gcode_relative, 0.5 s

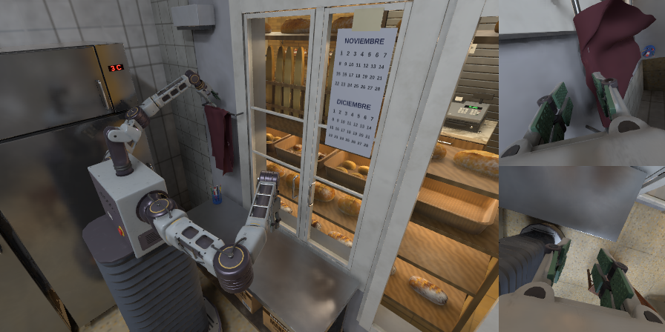R 429 -423 1155, 0 0 -100, 0 -100 0, 49. L 793 396 1486, 64 1 -77, -77 0 -64, 47. Camera -208 -1002 1944, 59 64 -50, 72 -69 -4

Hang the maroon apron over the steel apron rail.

T1 G91 G1 X-0.4 Y0.3 Z0.2
T2 G91 G1 X-55.1 Y-55.4 Z33.7 A0.2 B2.4 C2.3 S59.9
